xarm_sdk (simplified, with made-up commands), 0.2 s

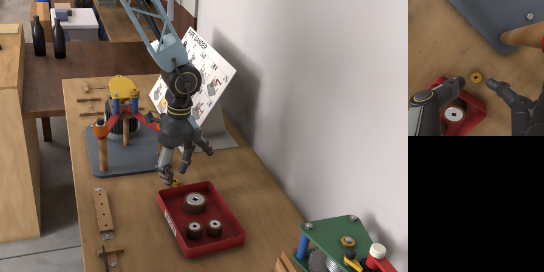R 583 -296 886, 0 0 -100, 100 1 0, 41, tips 0 -33 176, 30 125 157, 0 31 178, -30 125 157. Camera -220 -833 1572, 75 43 -51, 53 -84 7
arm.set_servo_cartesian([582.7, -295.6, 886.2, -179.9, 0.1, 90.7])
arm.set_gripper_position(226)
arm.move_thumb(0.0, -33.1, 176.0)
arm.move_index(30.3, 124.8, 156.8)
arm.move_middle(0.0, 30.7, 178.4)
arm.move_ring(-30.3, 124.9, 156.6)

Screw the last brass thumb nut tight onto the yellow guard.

arm.set_servo_cartesian([582.8, -295.7, 872.1, -180.0, 0.2, 90.6])
arm.set_gripper_position(174)
arm.move_thumb(0.0, -28.1, 176.1)
arm.move_index(30.3, 124.3, 157.2)
arm.move_middle(0.0, 24.7, 178.4)
